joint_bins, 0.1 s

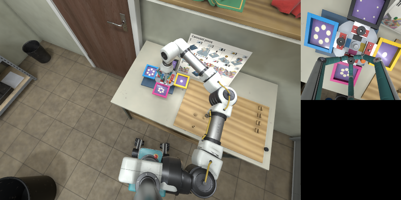R joints 98 20 -83 70 -92 97 -18, 637 -18 104, 0 -1 -100, -38 -93 1, 20, tips 0 -16 199, 15 7 199, -14 9 199. Torso joints 259. Base. Camera 139 4 957, 35 6 -93, 16 -99 0

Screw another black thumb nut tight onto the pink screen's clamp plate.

128 128 129 128 128 128 171 8 128 128 128 128 128 128 128 128 128 128 128 128 128
